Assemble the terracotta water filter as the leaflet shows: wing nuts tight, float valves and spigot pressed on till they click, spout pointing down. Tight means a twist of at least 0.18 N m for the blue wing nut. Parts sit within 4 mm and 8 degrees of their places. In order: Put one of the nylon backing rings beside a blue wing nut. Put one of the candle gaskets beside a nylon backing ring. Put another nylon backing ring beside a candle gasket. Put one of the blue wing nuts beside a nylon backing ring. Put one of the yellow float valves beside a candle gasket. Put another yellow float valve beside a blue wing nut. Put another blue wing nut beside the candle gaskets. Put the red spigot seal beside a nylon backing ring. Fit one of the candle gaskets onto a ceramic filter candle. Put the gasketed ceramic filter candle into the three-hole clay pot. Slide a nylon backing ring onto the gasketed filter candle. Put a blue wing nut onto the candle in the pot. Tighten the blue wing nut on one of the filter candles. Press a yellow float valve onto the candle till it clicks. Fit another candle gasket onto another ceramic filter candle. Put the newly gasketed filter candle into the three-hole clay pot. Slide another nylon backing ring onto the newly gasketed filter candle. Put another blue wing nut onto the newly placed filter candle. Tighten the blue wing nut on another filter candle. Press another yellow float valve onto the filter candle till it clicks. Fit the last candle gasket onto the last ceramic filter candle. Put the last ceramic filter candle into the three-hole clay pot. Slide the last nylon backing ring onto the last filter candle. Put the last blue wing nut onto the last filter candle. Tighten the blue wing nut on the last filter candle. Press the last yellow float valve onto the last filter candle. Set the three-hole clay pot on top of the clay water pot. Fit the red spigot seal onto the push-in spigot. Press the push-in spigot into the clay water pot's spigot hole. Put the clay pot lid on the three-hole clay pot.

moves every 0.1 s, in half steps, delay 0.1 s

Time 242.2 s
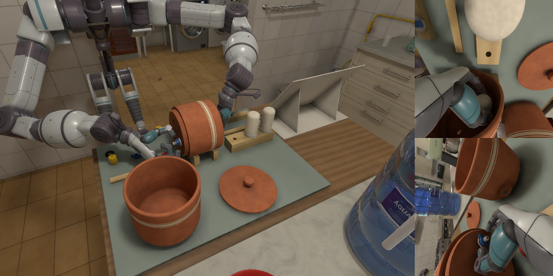C540 R475636407592502539530561427030t524524635i524593636m509555593e309639438 L502634419444517419512405472042t521473653i530412654m506410654e536567565

R475500488t499497505i499503505
R475500488t499495507i499505508
R475500488t499492512i498509515 Lt503472493i499518495
R477500489t502492511i499505511
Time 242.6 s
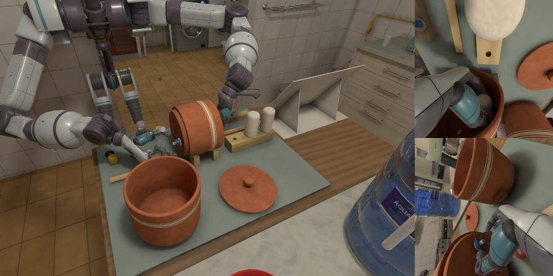C540 R470636404592501539530561427039t522518644i522600646m509555593e304638438 L502634419444517419512405472042t521473653i530412654m506410654e536567565

R482502491t502494506i500503505
R485494499t502496502i500504501
R482468518t499497501e479490497
R475438535t499497501e471486495
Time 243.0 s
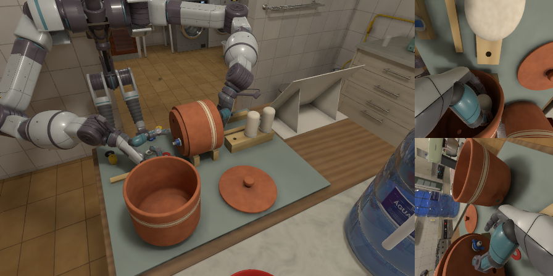C540 R466635403592501539530561427050t523510653i522606654m509555593e301637438 L502634419444517419512405472042t521473653i529412654m506411654e536567565

R471424544e471484495
R475432543t499499500 L497498501
R498456532
R521486521
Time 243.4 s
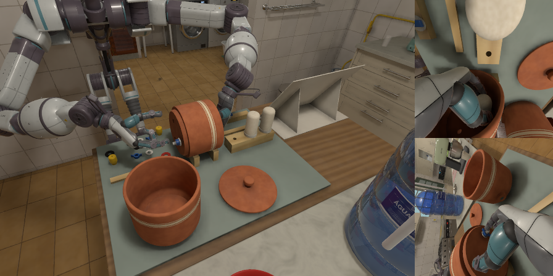C540 R461621412592502538530561427053t522508653i521608654m509555593e295634437 L502634419444517419512405472042t521473653i529412654m506411654e536567565

R533502514
R533506509 L501500498
R524508496
R518510482
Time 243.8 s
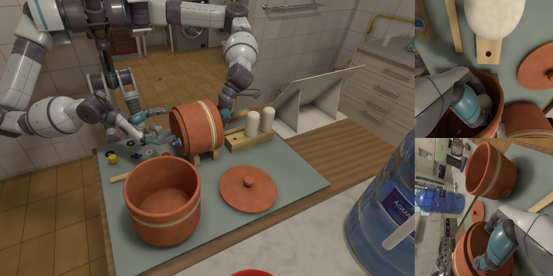C540 R467621414592501539530561427053t521508653i521608654m509555593e300636438 L502634419444517419512405472042t521473653i529412654m506411654e536567565

R512516475
R510522478e507496494
R507530486
R503532493i500503500
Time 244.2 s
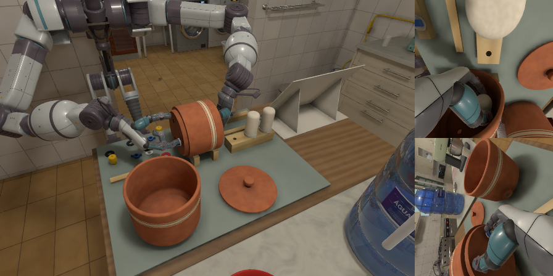C540 R469625410592501539530561427052t521508653i522606654m509555593e303636437 L502634419444517419512405472042t521473653i529412654m506411654e536567565

R500532504i499504500
R496528514
R492524523
R489518528i499502500
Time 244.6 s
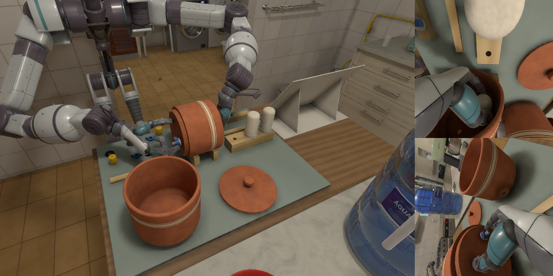C540 R469631411592501539530561427054t521508653i522609654m509555593e303638438 L502634419444517419512405472042t521473653i529412654m506411654e536567565

R486506529
R486496529
R487484527i499498500e488498503
R490478522i499497501
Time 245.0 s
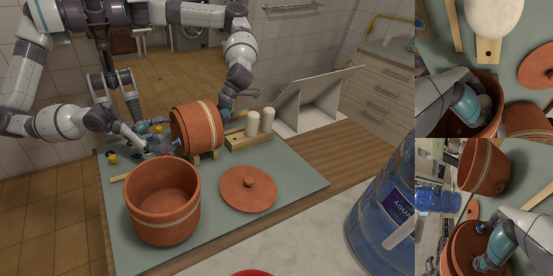C540 R467632417592501539530561427055t521508653i521612654m509555593e300641442 L502634419444517419512405472042t521473653i529412654m506411654e536567565

R493470514i499496501
R497468507i500495501
R502466496i501494500
R506468487i502494500
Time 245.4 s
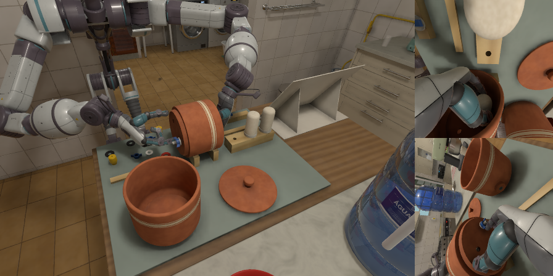C540 R465626419592502539530562427054t521508653i519610655m509555593e299640441 L502634419444517419512405472042t522473653i529412654m506411654e536567565

R512474479i502496500
R512484475
R514496471i502500500
R514504471
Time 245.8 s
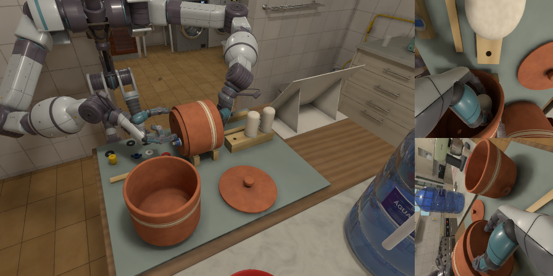C540 R467622415592501539530561427051t521508653i521604655m509555593e302638438 L502634419444517419512405472042t522473653i529412654m506411654e536567565

R512516475i501503500e511492492
R509524480i500504500
R507530486i500505500
R503532493i500505500
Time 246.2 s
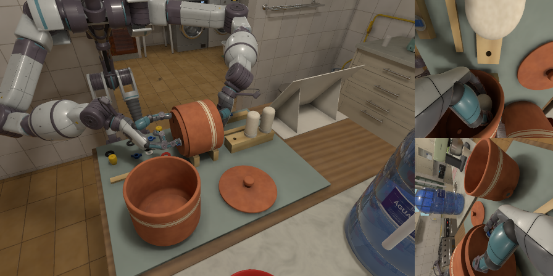C540 R470625410592501539530561427051t521508653i522604655m509555593e304636437 L502634419444517419512405472042t522473653i529412654m506411654e536567565

R500532504i499505499
R496530514i499504499
R492524523
R487516527i498503500
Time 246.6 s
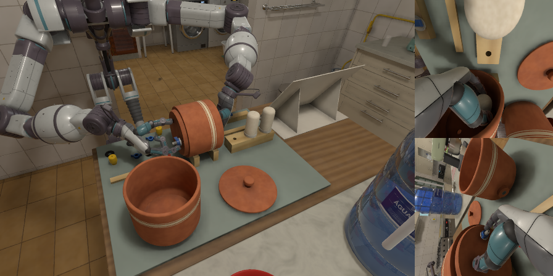C540 R470631411592501539530561427054t521508653i523609654m509555593e303639439 L502634419444517419512405472042t522473653i529412654m506411654e536567565

R486504529
R486498529i498500500e485506508
R489484528i499498500e488500503
R490478522i499496500
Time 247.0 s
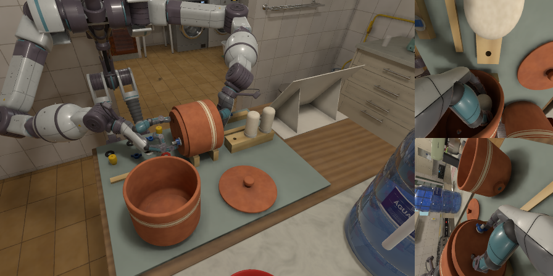C540 R467632417592502539530561427056t521508653i521613654m509555593e300641442 L502634419444517419512405472042t522473653i529412654m506411654e536567565

R493470514i500495500
R497468507i500494500
R504466497i501494501
R506468487i502495501
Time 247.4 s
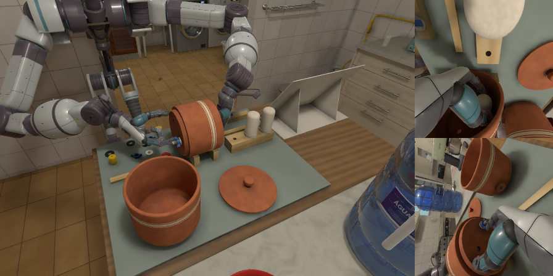C540 R466626419592501539530561427054t521508653i520610654m509555593e299641442 L502634419444517419512405472042t522473653i529412654m506411654e536567565

R509476480i502496501
R512484475
R514496471 Lt501472493m501510498
R514504471i501501500e513488486
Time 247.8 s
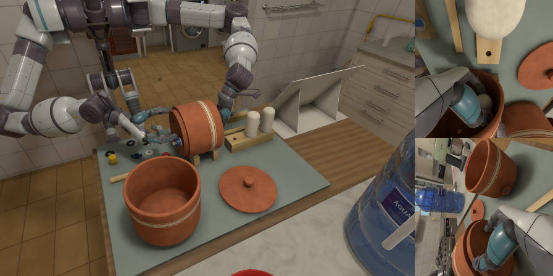C540 R468622415592501539530561427052t521508653i521604655m509555593e302638439 L502634419444517419512405472042t522473653i529412654m506411654e536567565

R513516473i501502500
R510522478i501504500
R507528486
R504532495i500506500
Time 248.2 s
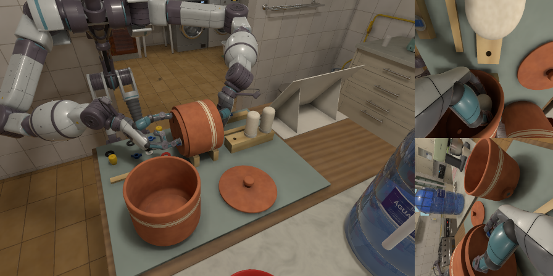C540 R470625410592501539530561427051t521508653i522604655m509555593e304637437 L502634419444517419512405472042t521473653i529412654m506411654e536567565

R500534504
R496530514i499505499
R490524522
R487516527i498503499
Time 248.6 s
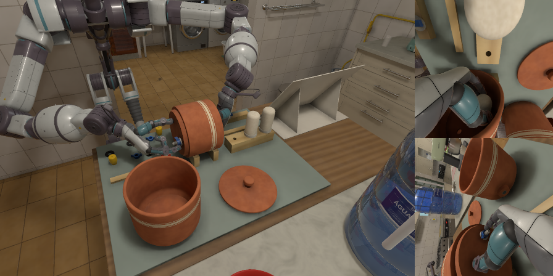C540 R470631411592501539530561427054t521508653i523609655m509555593e304639439 L502634419444517419512405472042t521473653i529412654m506411654e536567565

R486504529i498501499e484506510
R488496530i498499500
R487484527i498497500
R490480522i499495501
